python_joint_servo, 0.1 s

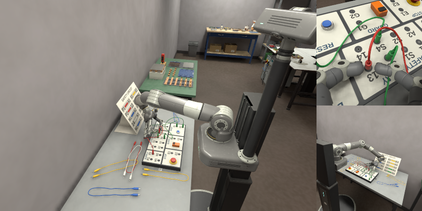R joints 11 82 -49 67 -95 -128 105, 430 -280 916, -61 45 -65, 55 83 6, 18, tips 0 -22 157, 30 125 157, 0 19 160, -30 125 157. Torso joints 875. Base. Camera 303 886 1844, 10 -85 -51, -99 -13 2
arm.servo_j([0.196, 1.424, -0.859, 1.167, -1.663, -2.226, 1.837])
arm.gripper.move(0.018)
arm.move_thumb(0.000, -0.022, 0.157)
arm.move_index(0.030, 0.125, 0.157)
arm.move_middle(0.000, 0.019, 0.160)
arm.move_ring(-0.030, 0.125, 0.157)
torso.move(0.875)
base.move(0.000, 0.000, 0.000)

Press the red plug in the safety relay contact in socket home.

arm.servo_j([0.092, 1.377, -0.961, 1.342, -1.668, -2.027, 1.637])
arm.gripper.move(0.017)
arm.move_thumb(0.000, -0.022, 0.158)
arm.move_ring(-0.030, 0.124, 0.157)
